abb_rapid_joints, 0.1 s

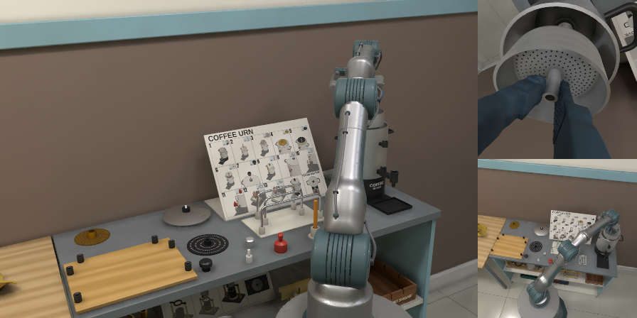R joints 41 35 50 1 71 -1, 592 -485 1122, 32 -26 -91, 64 76 1, 17. Torso joints 43. Base. Camera -759 573 1550, 87 -37 -33, -40 -91 -4
MoveAbsJ [41.0,35.1,49.8,0.8,70.6,-0.9], vmax, fine, tool0;
g_MoveTo 16.9;
Set_torso [42.5];
Set_base [0.0,0.0,0.0];

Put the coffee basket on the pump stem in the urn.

MoveAbsJ [41.1,35.1,50.6,0.8,69.9,-1.0], vmax, fine, tool0;
g_MoveTo 0.4;
Set_base [0.2,0.0,0.0];
